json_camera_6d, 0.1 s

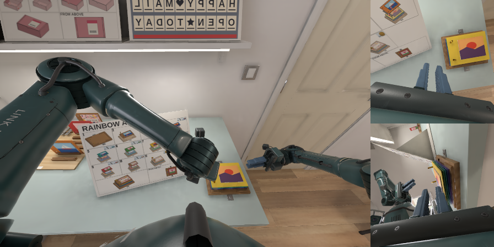R 289 180 549, -98 20 -3, 13 76 63, 17. L 38 160 429, 5 46 89, 94 28 -20, 16. Base. Head 4 39. Camera 556, 0 -78 -63
{"right": {"position": [0.289, 0.180, 0.549], "rotation": [-0.145, -0.614, 0.776, 0.134, 0.765, 0.630], "gripper": 0.017}, "left": {"position": [0.038, 0.160, 0.429], "rotation": [0.343, -0.844, 0.413, 0.938, 0.284, -0.200], "gripper": 0.016}, "base": [0.000, 0.000, 0.000], "head": [0.068, 0.681]}

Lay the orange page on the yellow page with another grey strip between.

{"right": {"position": [0.283, 0.164, 0.530], "rotation": [-0.159, -0.652, 0.741, 0.138, 0.728, 0.671], "gripper": 0.017}, "left": {"position": [0.006, 0.141, 0.420], "rotation": [0.491, -0.768, 0.411, 0.869, 0.396, -0.297], "gripper": 0.016}, "base": [0.000, 0.000, 0.000], "head": [0.068, 0.678]}
